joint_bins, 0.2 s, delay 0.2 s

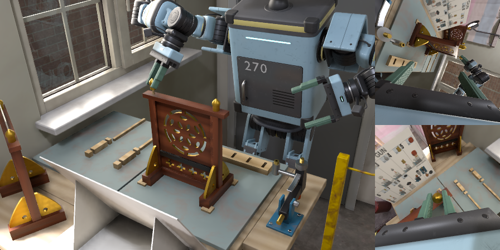R joints 124 35 -94 102 -105 95 90, 540 -197 361, 52 -24 -82, -43 -90 -1, 23. L joints 57 87 -41 128 -49 37 -135, 392 234 313, 38 -83 -40, 16 -37 92, 110. Torso joints 502. Base. Camera 1386 526 824, -71 -50 -49, -56 83 -5

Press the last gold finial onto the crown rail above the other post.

127 128 127 129 127 127 129 0 128 128 128 128 128 128 128 255 128 128 128 128
